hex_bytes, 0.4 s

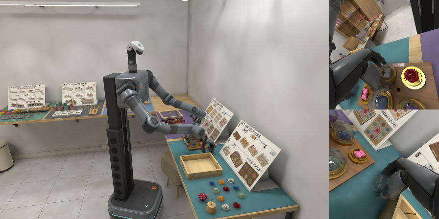R 312 845 1347, -1 100 -2, 89 1 45, 46, tips 16 15 124, 26 77 125, 6 76 125, -13 40 67. L 205 826 1517, 0 100 0, 68 0 73, 59, tips 16 -9 123, 27 -84 124, 6 -84 124, -13 -40 65. Base. Camera 871, 0 35 94, 100 1 0

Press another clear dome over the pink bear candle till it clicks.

800800800800800800B9E81E9737997EF7337D080074A7C38018047CE7FF8007FB800800800646800800800800800800800800800800800800800800800
